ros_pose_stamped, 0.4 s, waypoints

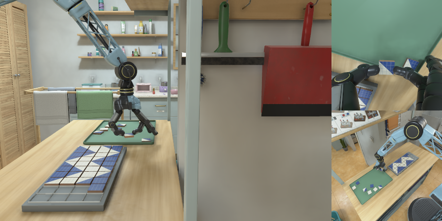R 758 325 42, 2 1 -100, 91 42 2, 32, tips 0 -29 158, 30 106 170, 0 26 160, -30 114 166. Camera 1041 -839 364, -10 98 -18, 99 10 0
pose: {position: {x: 0.7577, y: 0.3252, z: 0.0423}, orientation: {x: 0.538, y: 0.843, z: 0.008, w: 0.007}}
gripper: {position: 0.0319}
thumb: {thumb_x: 0.0000, thumb_y: -0.0293, thumb_z: 0.1577}
index: {index_x: 0.0303, index_y: 0.1061, index_z: 0.1702}
middle: {middle_x: 0.0000, middle_y: 0.0259, middle_z: 0.1600}
ring: {ring_x: -0.0303, ring_y: 0.1135, ring_z: 0.1661}

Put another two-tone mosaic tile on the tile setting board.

pose: {position: {x: 0.7556, y: 0.2461, z: 0.0673}, orientation: {x: 0.558, y: 0.830, z: 0.016, w: 0.008}}
gripper: {position: 0.0169}
thumb: {thumb_x: 0.0000, thumb_y: -0.0269, thumb_z: 0.1565}
index: {index_x: 0.0303, index_y: 0.1051, index_z: 0.1706}
middle: {middle_x: 0.0000, middle_y: 0.0215, middle_z: 0.1584}
ring: {ring_x: -0.0303, ring_y: 0.1078, ring_z: 0.1692}
